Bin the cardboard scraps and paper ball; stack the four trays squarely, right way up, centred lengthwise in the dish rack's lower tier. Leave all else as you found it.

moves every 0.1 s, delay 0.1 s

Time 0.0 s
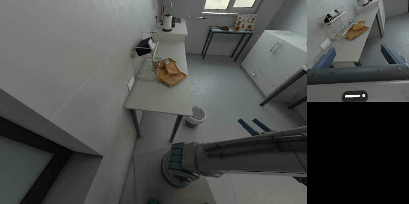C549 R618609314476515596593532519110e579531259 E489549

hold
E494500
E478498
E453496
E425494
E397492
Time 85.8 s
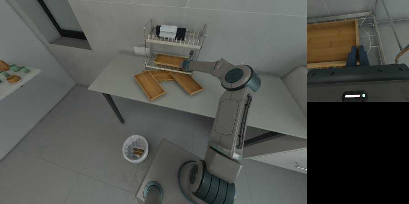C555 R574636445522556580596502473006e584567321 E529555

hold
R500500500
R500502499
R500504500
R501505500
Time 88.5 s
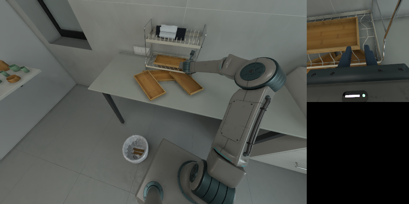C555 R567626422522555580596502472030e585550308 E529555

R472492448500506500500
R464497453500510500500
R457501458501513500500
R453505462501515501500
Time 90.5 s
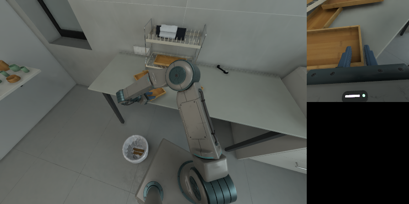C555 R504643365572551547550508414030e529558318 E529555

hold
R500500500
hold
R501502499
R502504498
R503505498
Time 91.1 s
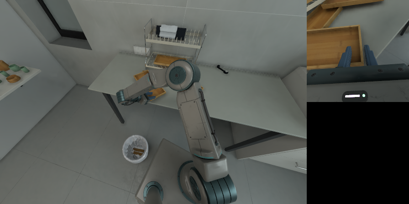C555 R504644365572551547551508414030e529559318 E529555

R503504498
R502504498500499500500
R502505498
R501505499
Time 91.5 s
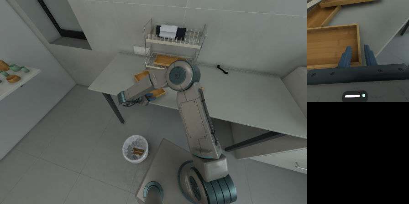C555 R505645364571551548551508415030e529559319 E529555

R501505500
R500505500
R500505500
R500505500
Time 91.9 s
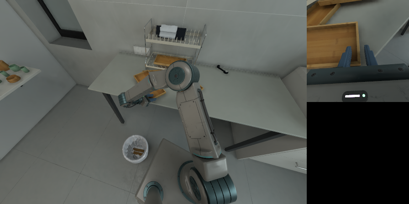C555 R505648364571551548551508415030e528560319 E529555

R500505500
R500505500
R500504501
R500504501
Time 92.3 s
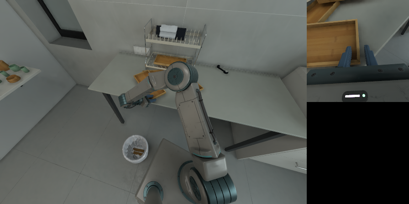C555 R505649364571551548551508415030e528561320 E529555

R500500500
hold
hold
hold
hold
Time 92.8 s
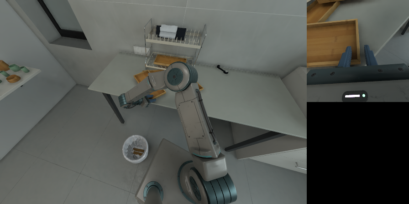C555 R505649364571551548551508415030e528561320 E529555

hold
R501500500500500500470
hold
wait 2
R500497500499500500500
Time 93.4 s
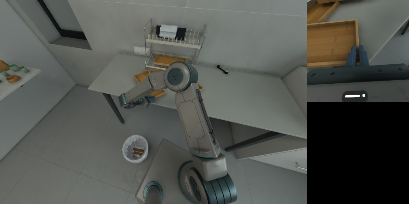C555 R505649364571551548551508415006e528561320 E529555

R500488500498500500500
R501478500497500501500
R503471502497499501500
R509472506497496500500
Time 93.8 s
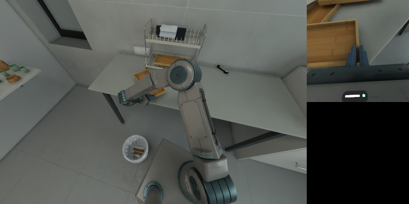C555 R506640365570554546552503415006e531556317 E529555

R520478512499492500500
R530484518500488500500
R538488523501485500500e538478487
R541491526501483500500
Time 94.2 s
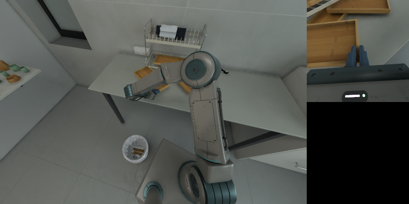C555 R517634372562555555565502424006e543547312 E529555

R542492526501483500500
R541491526501483500500
R540491526501483500500
R541491525501484500500
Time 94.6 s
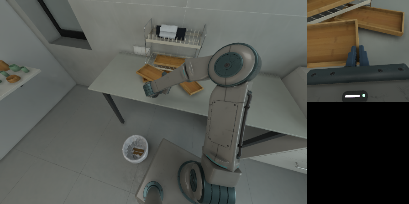C555 R536631384544555571584502446006e558539304 E529555

R539491523501485500500
R535492521501486500500
R527494517501489501500
R519496511501492501500e518498492
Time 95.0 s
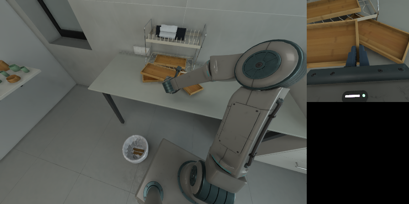C555 R549628392530555578593502463006e569535297 E529555

R509497505e511500496
hold
hold
hold
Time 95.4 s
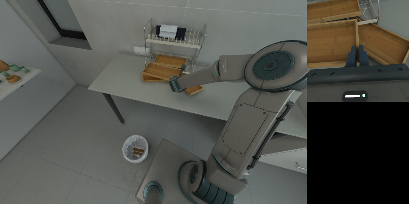C555 R551628393529555579593502465006e572535296 E529555

R507500510500499501500
R514501521500498501500
R521502530500497501500
R523501534501496501500
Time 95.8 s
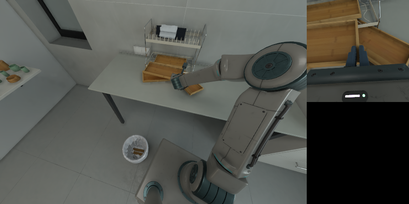C555 R557629402526555579595502468006e575537298 E529555

R525500536501496501500
R524501537501497500500
R521500538501498500500
R516500540
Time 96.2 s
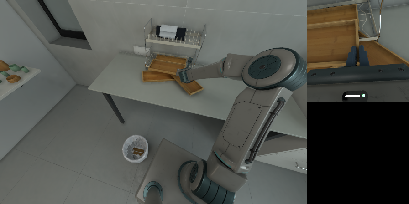C555 R567629418523555580596502472006e580544304 E529555

R514499542501499501500
R512500543
R512499542
R511500541
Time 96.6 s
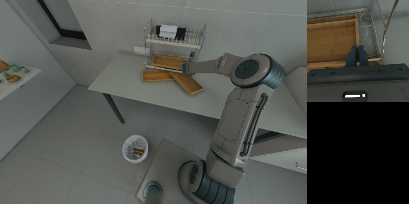C555 R572630435522555580596502472006e579553313 E529555

R509501535
R507503527
R503506515
R501508506
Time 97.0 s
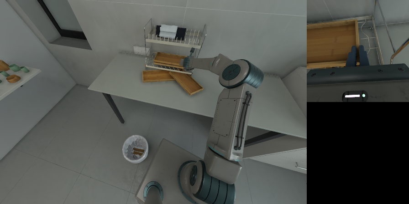C555 R575632445522555580596502472006e578561319 E529555

R500506501
hold
hold
hold
R499501500500500500524
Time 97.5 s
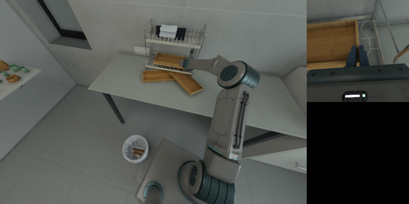C555 R575633445522555581596502472006e578562320 E529555

hold
hold
R500500500
hold
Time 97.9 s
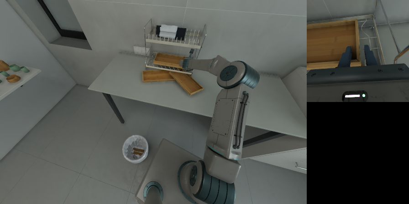C555 R574633445522555581596502472030e578562320 E529555

hold
R499492493
R496483485
R494478476
R492482469
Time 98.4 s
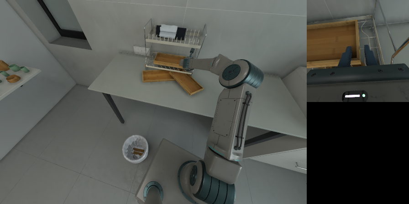C555 R573629441522555581596502473030e578556316 E529555

R489485460
R486485451
R488488445500504501500
R491492444500509501500
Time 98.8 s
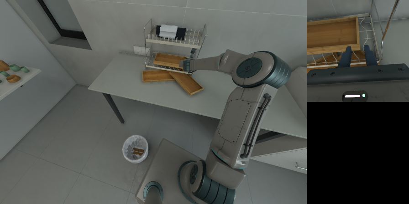C555 R568622420523555581596503471030e577542303 E529555

R498500447499515501500
R505506450499520501500
R509510453500524502500
R510511455500525502500
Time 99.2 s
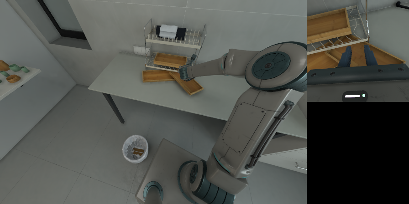C555 R569623399542555572585505447030e572534295 E529555

R510512455500525501500e491498500
R510512455500525501500
R510513456500524502500
R510515460500523502500
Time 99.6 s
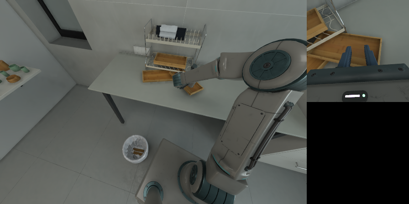C555 R572627383560555557565507424030e568533294 E529555

R513525473499517501500
R515534489499511500500
R514532500
R510524504
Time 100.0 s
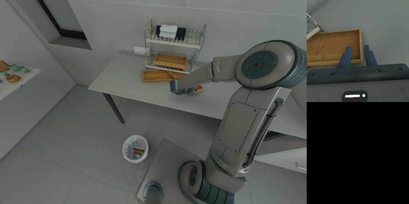C555 R578639374571556543548507412030e569539302 E529555

R505512503
R502505501
hold
hold
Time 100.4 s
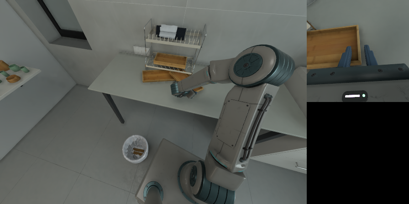C555 R579642375571556543548507412030e570541304 E529555

hold
R501501500499500501500
R502502501498500501500
R502502501498500502500
R502503501498499502500
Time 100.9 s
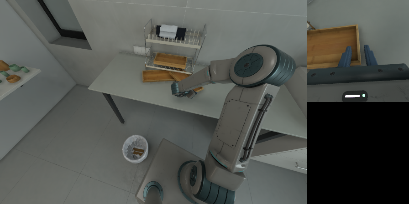C555 R580643375570558542547506412030e571541304 E529555

R502503500497499501500
R502503501497499501500
R501504501
R500504500
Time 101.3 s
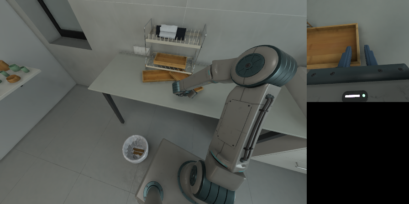C555 R581644375568561541549504413030e572541304 E529555

R500505499
R500505500
R500505500
R499505500
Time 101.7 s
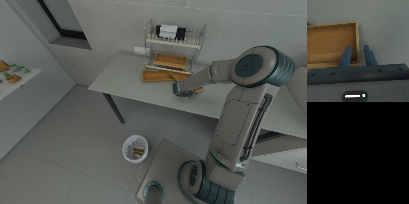C555 R581646375568561541549504413030e572542305 E529555

R499505500
R499505500
R499505500
R499504500
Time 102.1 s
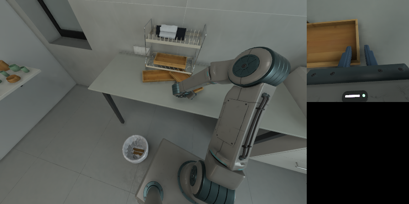C555 R580648375568561541548504413030e572544307 E529555

R500503500
hold
hold
hold
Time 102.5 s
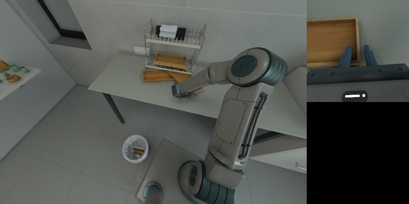C555 R580649375568561541549504413030e572544307 E529555

R500500499500500500470
hold
R500500500
hold
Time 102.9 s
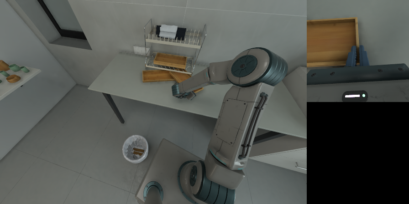C555 R580649375568561541549505413006e572544307 E529555

R500496500499499499500
R499488499499495498500
R498484499499492498500
R496486501500489499500e503489486
R494492505501487499500
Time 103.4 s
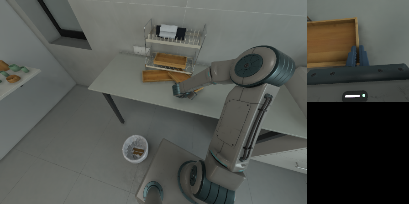C555 R580645375566560545556502417006e572540303 E529555

R493496507501485499500
R490497509501483500500
R490498509501483501500
R490499508501483501500
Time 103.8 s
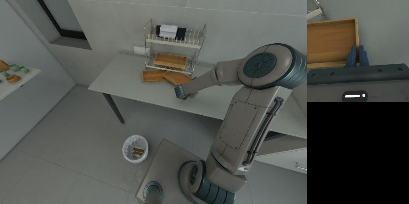C555 R576643378552560561575502434006e574537299 E529555

R490499508501482500500
R488494509501482500500
R487486511501483501500
R486474514501486501500
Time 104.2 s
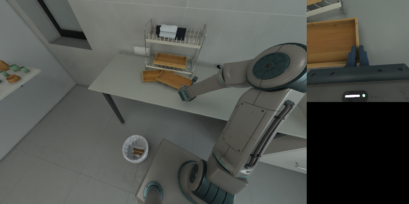C555 R571641382535560572590501456006e576535294 E529555

R487461515501491501500
R488458515501495500500
R490465512501498501500
R495479507
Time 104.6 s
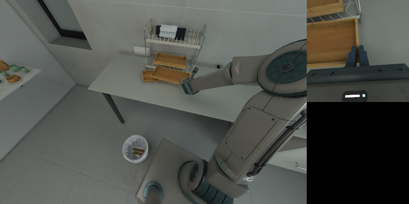C555 R566627388528560575593501464006e571528286 E529555

R498490503501500501500
hold
hold
R500499500501500501500
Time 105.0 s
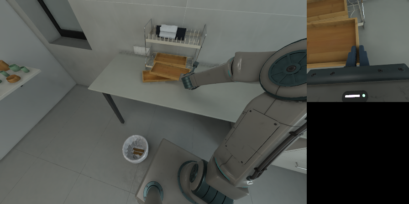C555 R565624389527560575593502464006e570528284 E529555

hold
hold
R500500512501499500500
R500501525501497500500
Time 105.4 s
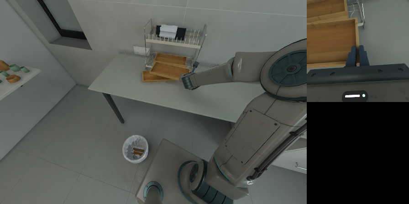C555 R565624392527559576594502465006e570528286 E529555

R501503536501496501500
R501502541501496501500
R501501543501497501500
R501501544501497500500
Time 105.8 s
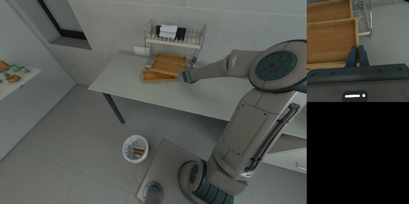C555 R566625409523559577595502470006e573535296 E529555

R504500543
R508499543501498501500
R511499543
R512499542
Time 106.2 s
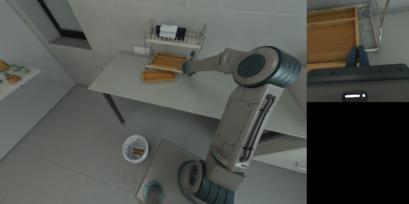C555 R569626427521560578596502472006e574544306 E529555

R512499542
R512499541
R510501535
R507503526
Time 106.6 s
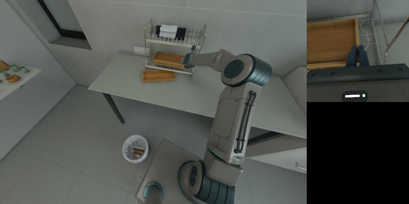C555 R573626441521560578596502472006e575555316 E529555

R504505514
R502508505
R500506501
hold
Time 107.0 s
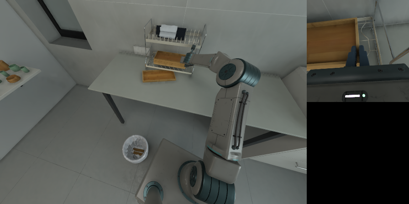C555 R575629445521559578596502472006e575559319 E529555

hold
R500500500
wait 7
R500500500500500500524
hold
hold
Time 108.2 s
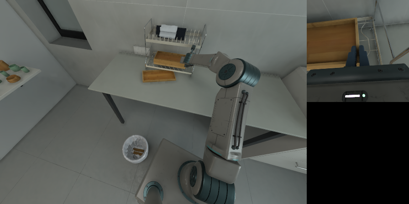C555 R575629445521559578596502473027e575559319 E529555

hold
hold
hold
R498491493
R495483485
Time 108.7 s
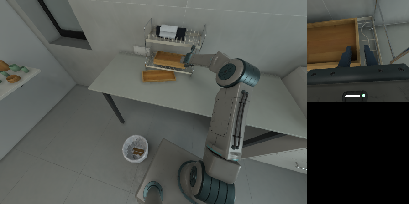C555 R574628444521559578596502472030e575558318 E529555

R492479474
R491482466
R488484456
R484487449500499500500
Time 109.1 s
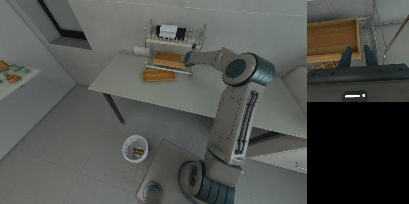C555 R570620430521559578596503473030e573545308 E529555

R475499453501493499500
R467514464502485499500
R464531484502480498500e526510502
R466539500502478498500
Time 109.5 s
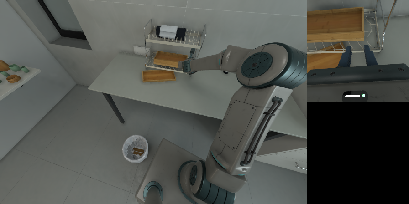C555 R560622416510557582599501486030e576539300 E529555

R475543512502483499500
R485540516502490500500
R493534516
R498526513
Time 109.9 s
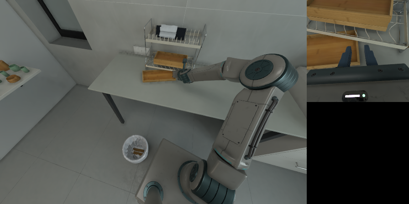C555 R551639420495555584600500507030e586554311 E529555

R499514507
hold
hold
hold
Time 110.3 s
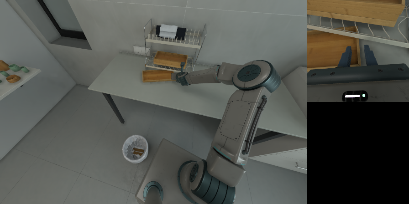C555 R550644423494554584600500507030e587557313 E529555

hold
R500502499500499500500
R501504499
R501505499500499501500
R500504499
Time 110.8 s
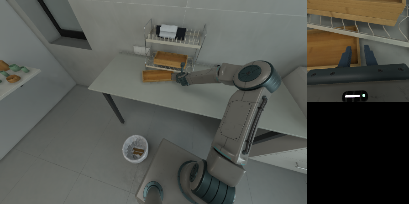C555 R551645423494554584600500508030e588559314 E529555

R501504499
R501505499
R501505500
R500505500
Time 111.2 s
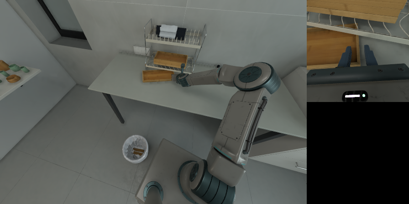C555 R551647422493554584600501508030e590560314 E529555

R500505500
R500505500
R500505500
R500505500
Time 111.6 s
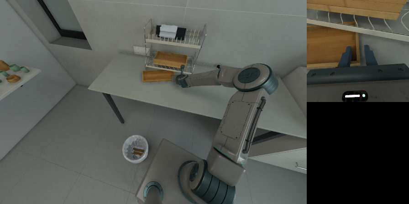C555 R551649423493554584600501508030e590562315 E529555

R500505500
R500500500
hold
hold
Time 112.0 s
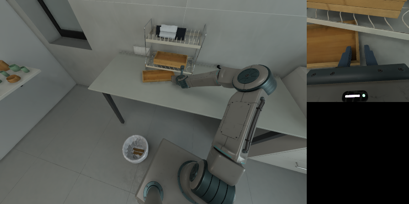C555 R551650423493554584600501508030e591563315 E529555

hold
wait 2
R500500499500500500470
hold
hold
